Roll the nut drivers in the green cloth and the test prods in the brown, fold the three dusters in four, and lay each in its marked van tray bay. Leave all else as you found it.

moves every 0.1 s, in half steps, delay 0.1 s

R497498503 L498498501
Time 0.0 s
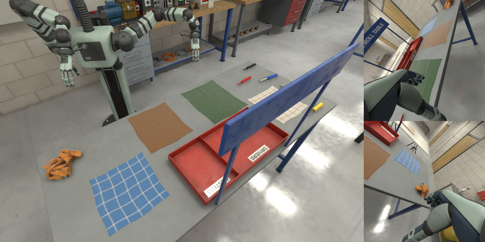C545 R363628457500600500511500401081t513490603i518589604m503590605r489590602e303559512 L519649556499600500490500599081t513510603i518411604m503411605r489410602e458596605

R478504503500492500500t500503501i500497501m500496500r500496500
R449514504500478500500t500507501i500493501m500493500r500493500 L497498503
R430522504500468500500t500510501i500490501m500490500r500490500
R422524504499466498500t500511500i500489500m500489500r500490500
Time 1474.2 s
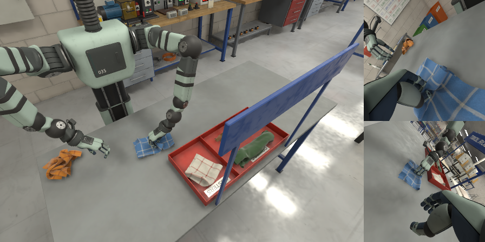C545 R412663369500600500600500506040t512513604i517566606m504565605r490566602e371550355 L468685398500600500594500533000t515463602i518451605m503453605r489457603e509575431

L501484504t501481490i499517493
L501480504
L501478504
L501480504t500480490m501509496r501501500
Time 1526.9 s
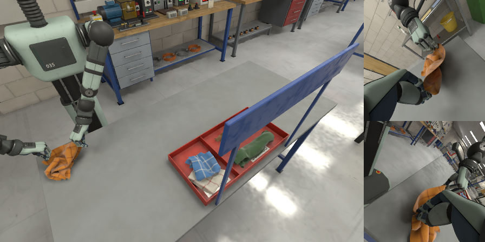C545 R347672370500600500583500556000t511534604i518543606m502541606r489538602e316559366 L385669385500600499543500590000t511463604i518461604m503463605r489462602e426563433

R511472503500504500500 L515476514500510500500
R512472505500504500500 L515474514500510500500
R515472506500504500500 L518474515500508500500
R514472504500504500500 L518474515501508502500
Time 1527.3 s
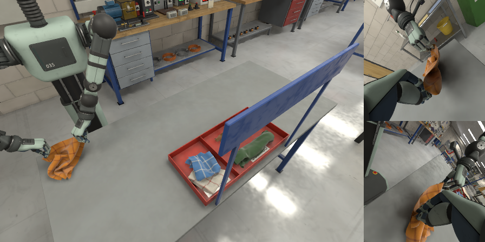C545 R350665371500600500585500553000t511534604i518543606m502541606r489538602e316552369 L389663388500600500550500587000t511463604i518461604m503463605r489462602e429557438

R512472505500504500500 L518476515501508502500
R512472505500504500500 L515476514500508500500
R512472505500504500500 L515474514500510500500
R512470505500504500500 L515474514500508500500
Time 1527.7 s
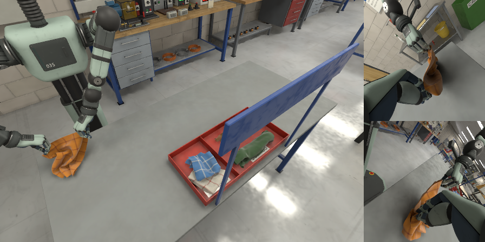C545 R352660371500600500586500551000t511534604i518543606m502541606r489538602e316548371 L392658390500600500555500584000t511463604i518461604m503463605r489462602e432553441

R512470505497504499500 L514472512499506498500
R515470506 L514470512497504499500
R515468506497502499500 L515470514497502499500
R513468506497504499500 L513470513497502499500
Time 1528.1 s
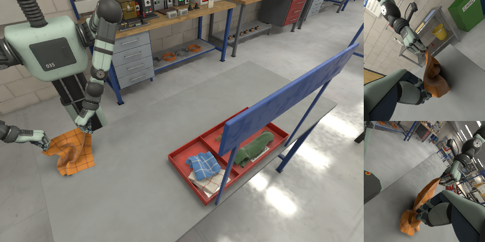C545 R355654372500600499587500549000t511534604i518543606m502541606r489538602e316543374 L395652393500600499558501581000t511463604i518461604m503463605r489462602e434548446

R513468506497504497500 L513470513497504497500
R513470506497504497500 L513470513e511482526
R514468504 L513470513497502499500
R515468506497502499500 L514470510497502499500
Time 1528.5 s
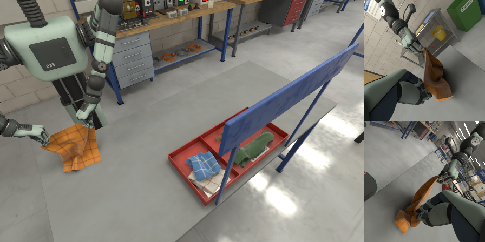C545 R358646372502600497589500546000t511534604i518543606m502540606r489538602e315536379 L398645395502600496560502580000t511463604i518461604m503463605r489462602e436542453

R513468506497504499500 L514470512497504497500
R513470506497504497500 L513470513
R512470505497504497500 L513470513497502499500
R512468505497504499500 L513470513497502499500
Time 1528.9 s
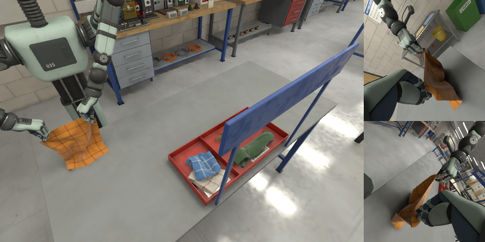C545 R361640373503600495590499544000t511535604i518543606m502540606r489538602e314533383 L401640397503600495561502579000t511463604i518461604m503463605r489462602e436539458

R515468506497502499500 L512470511497504497500
R515468506497502497500 L514470510
R513468506497504497500 L512470511497502499500
R513468506497504499500 L512468511497500499500
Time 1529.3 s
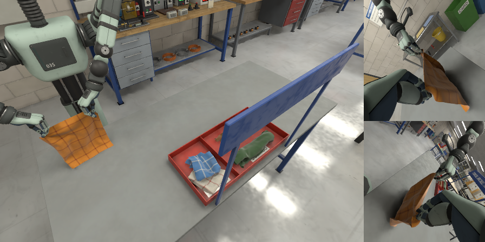C545 R364634374505600493591499542000t511535604i518543606m502540606r489538602e313528387 L404633399505600493563503578000t511463604i518461604m503463605r489462602e436534464

R511470507497502499500 L512468511497500499500
R511468507497502499500 L512470511497500499500
R513468506497502499500 L509470510497500499500
R513468506497502497500 L509470510497500499500
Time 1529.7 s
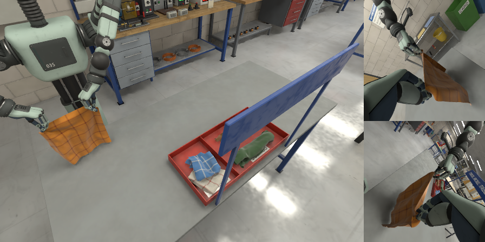C545 R367626375505599491592499540000t511535604i518543606m502540606r489538602e312523394 L407626401506599490563504577000t511463604i518461604m503463605r489462602e436530472

R510468505497504497500 L511470509497500499500
R511470507 L511470509497500497500
R511468507497502499500 L509468510
R510470505497502499500 L509470510
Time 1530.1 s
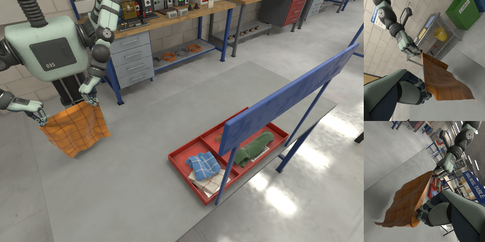C545 R370619376507599489592498538000t511535604i518543606m502540605r489538602e311520399 L409619403507599489563504577000t511463604i518461604m503463605r489462602e435527478

R506482504499502498500 L504482507
hold
L500500500
hold
